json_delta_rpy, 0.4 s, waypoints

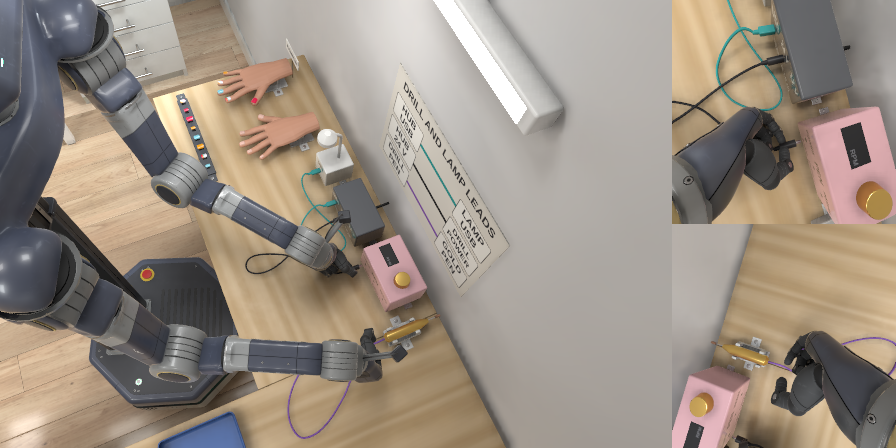R 603 -230 895, 26 72 -65, 25 -70 -67, 12, tips 18 28 106, 17 66 108, 7 43 74, -10 40 66, -21 39 59. L 578 -41 830, 67 -38 -63, 25 -69 68, 0, tips 18 -38 105, 19 -60 108, 7 -45 63, -10 -43 56, -22 -42 51. Base. Camera 426 -469 2069, 9 41 -91, 100 -7 6

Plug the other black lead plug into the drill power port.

{"right": {"position": {"x": -0.1, "y": 0.0, "z": 0.1}, "rotation": {"roll": -0.1, "pitch": 0.0, "yaw": 0.0}, "thumb": {"thumb_x": 0.0, "thumb_y": -0.1, "thumb_z": 0.0}, "index": {"index_x": 0.0, "index_y": 0.4, "index_z": -0.2}, "middle": {"middle_x": 0.0, "middle_y": 0.3, "middle_z": -0.6}, "ring": {"ring_x": -0.1, "ring_y": -0.1, "ring_z": 0.0}, "little": {"little_x": -0.3, "little_y": 0.7, "little_z": -0.7}}, "left": {"position": {"x": 2.4, "y": -1.6, "z": 0.2}, "thumb": {"thumb_x": 2.0, "thumb_y": -15.6, "thumb_z": -9.8}, "index": {"index_x": 2.4, "index_y": 15.8, "index_z": -9.7}, "middle": {"middle_x": 0.0, "middle_y": 0.9, "middle_z": 0.8}, "ring": {"ring_x": -0.2, "ring_y": -0.2, "ring_z": -0.3}, "little": {"little_x": 0.5, "little_y": 0.5, "little_z": 0.5}}}
